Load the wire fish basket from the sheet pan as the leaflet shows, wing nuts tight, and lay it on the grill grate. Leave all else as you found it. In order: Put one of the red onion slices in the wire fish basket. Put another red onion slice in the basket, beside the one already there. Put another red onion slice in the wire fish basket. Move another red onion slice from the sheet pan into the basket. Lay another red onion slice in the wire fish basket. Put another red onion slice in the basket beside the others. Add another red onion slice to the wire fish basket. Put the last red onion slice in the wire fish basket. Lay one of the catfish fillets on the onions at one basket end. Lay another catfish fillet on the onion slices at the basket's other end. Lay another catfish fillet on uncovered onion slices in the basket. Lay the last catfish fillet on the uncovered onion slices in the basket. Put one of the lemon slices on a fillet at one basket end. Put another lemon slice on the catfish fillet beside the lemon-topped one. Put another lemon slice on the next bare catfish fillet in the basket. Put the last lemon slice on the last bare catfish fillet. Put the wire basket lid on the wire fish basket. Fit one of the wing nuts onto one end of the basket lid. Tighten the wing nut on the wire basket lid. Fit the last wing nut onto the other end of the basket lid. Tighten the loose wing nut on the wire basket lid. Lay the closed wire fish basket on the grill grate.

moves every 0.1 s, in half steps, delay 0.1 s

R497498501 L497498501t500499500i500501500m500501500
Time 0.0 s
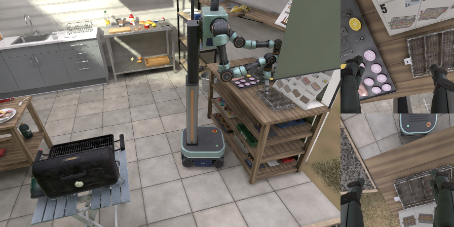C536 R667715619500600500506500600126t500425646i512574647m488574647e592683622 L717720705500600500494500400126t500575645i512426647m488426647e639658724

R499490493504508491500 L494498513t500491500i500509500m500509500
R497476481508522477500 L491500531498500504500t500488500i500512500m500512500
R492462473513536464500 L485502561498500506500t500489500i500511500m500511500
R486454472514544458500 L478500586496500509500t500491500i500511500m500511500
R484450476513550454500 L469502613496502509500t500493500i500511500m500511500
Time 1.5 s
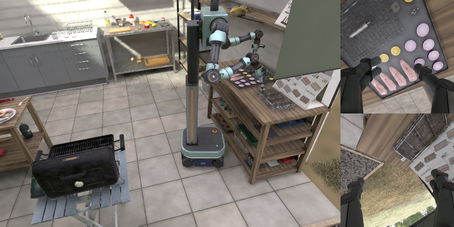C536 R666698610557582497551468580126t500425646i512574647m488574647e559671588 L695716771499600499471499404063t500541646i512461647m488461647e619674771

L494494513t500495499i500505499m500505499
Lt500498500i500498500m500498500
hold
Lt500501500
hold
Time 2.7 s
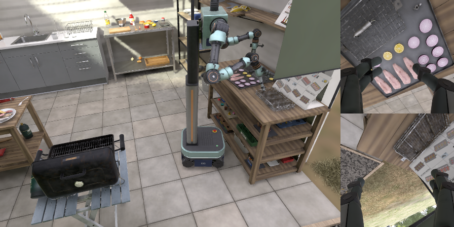C536 R666698610557582497551468580126t500425646i512574647m488574647e559671588 L693715774500600500468500405060t500539645i512462646m488462646e616674775

R498520499e499522502 L497518501e502520501
R496536500e498538504 L497534501e502536501
R497548501e497548507 L498548499e500544500
R497554501e495550511 L498554499e499546497
R498548499e497548507 L498550499e498544499
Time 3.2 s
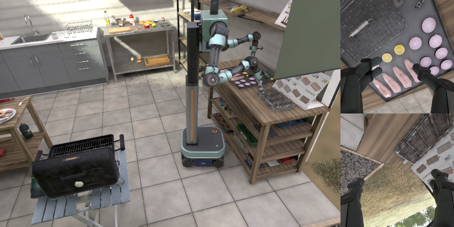C536 R666705610557582497551468580126t500425646i512574647m488574647e559677589 L694721774500600500468500405060t500539645i512462646m488462646e616680775

R498540499e499544502 L497542501e500542500
R498540499e502544501 L497538501e502542501
R497540501e502544501 L498538499e502542501
R497538501e500544500 L498536499e502542501
R497540501e500544500 L498542499e502544501
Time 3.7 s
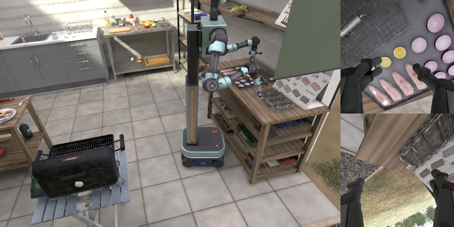C536 R666718610557582497551468580126t500425646i512574647m488574647e558689590 L694734774500600500468500405060t500539645i512462646m488462646e616691775

R498542499e500544500 L497542501e502544501
R498540499e502544501 L497542501e502542501
R498532499e504540495 L498532499e504540502
R498518499e507530490 L498518499e506532502
hold
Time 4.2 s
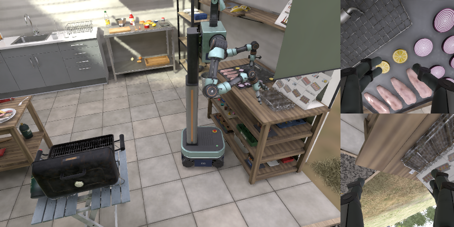C536 R666727610557582497551468580126t500425646i512574647m488574647e559699589 L693744774500600500468500405060t500539645i512462646m488462646e616702775

hold
hold
hold
hold
B497498495
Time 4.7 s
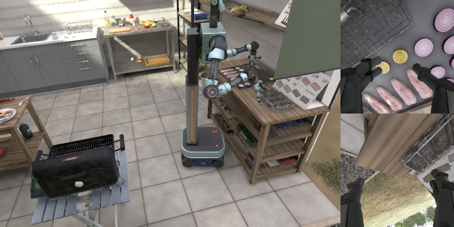C536 R666728610557582497551468580126t500425646i512574647m488574647e559701588 L693744774500600500468500405060t500539645i512462646m488462646e616704776

B490494481
B479487463
B470482447
B465479439
R492498494501500498500 B466480439
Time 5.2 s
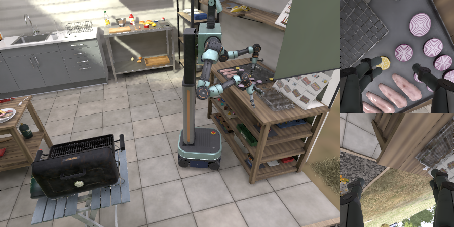C536 R652728598556582491558468575126t500425646i512574647m488574647e543700585 L694745759499600500460500408060t500539645i512462646m488462646e616704767

B472483450
B482490467
hold
hold
hold
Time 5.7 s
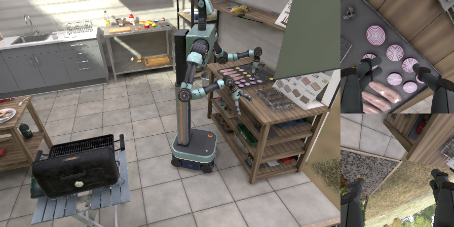C536 R622728579555582483568467565126t500425646i512574647m488574647e514701583 L688744732500600501447501415060t500539645i512462646m488462646e614704752

R500500500
hold
L492494499
hold
hold
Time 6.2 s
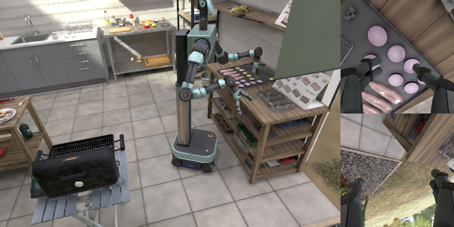C536 R623728579555582483568468565126t500425646i512574647m488574647e515701583 L689744732500600500447500415060t500539645i512462646m488462646e614704752

hold
hold
L497514501
L497534501
L497558501
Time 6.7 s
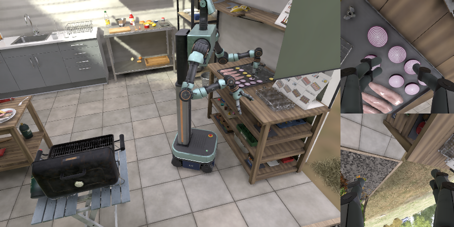C536 R624728579555582483568468566126t500425646i512574647m488574647e515701583 L689747732500600500447500415060t500539645i512462646m488462646e614704752

L501568498
L498562499
L498546499
L497532501
L497524501
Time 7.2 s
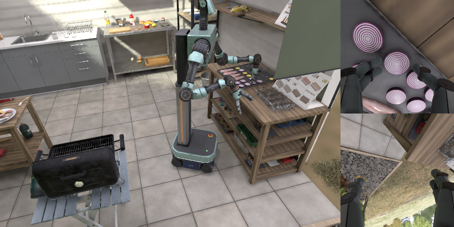C536 R624728579555582483568468566126t500425646i512574647m488574647e515701583 L689761732500600500447500415060t500539645i512462646m488462646e612706749

L497514501
hold
hold
hold
Lt500496501i500504501m500504501
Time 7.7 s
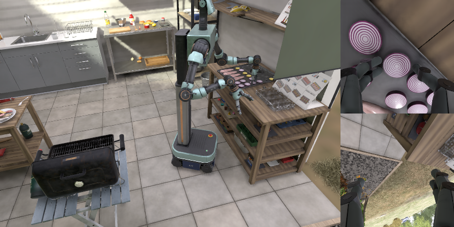C536 R623728579555582483568468566126t500425646i512574647m488574647e515701583 L689763732500600501447501415060t500539645i512462646m488462646e612706749

Lt500495500i500505500m500505500
hold
Lt500495500i500505500m500505500
Lt500495500i500505500m500505500
Lt500495500
Lt500495500i500505500m500505500
Lt500498500i500505500
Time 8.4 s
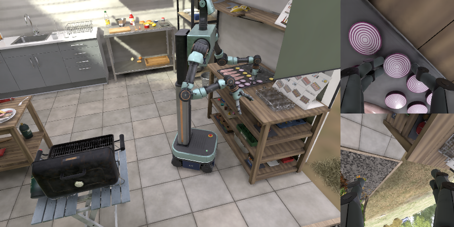C536 R623728579555582483568468566126t500425646i512574647m488574647e515701583 L690763732500600500447500415050t500535646i512468646m488468646e612706749

Lt500499500i500500501m500505500
Lt500496499i500501500m500501500
Lt500492498i500504499m500504499
Lt500487498i500507499m500507499
L497504503t500488498i500508499
L497496503m500508499
L497482503t500489498i500509499m500509499
L497458501
L499438497
